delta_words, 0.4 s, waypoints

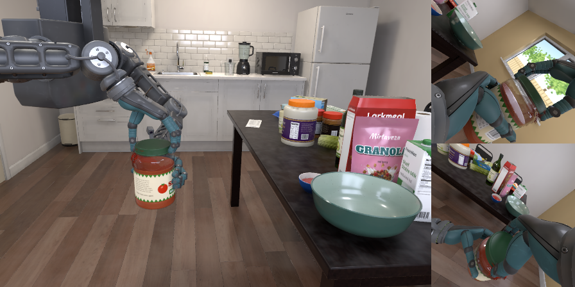R -145 223 679, 0 100 0, 99 0 12, 77, tips 14 2 124, 21 94 125, 3 95 125, -13 90 122. L -141 291 680, -28 -8 -96, -96 -4 28, 93, tips 10 8 124, 19 -99 125, 3 -100 126, -12 -101 122. Base. Camera 423, 1 30 95, 100 -2 0

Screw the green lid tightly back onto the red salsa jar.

R right 4 up 1 near 1 cw 44 close 15t504550489i499470498m501483498r501494500 L up 1 near 1 tipaway 1 ccw 6 close 15t509449501i500528502m501519499r500506501 B500500500
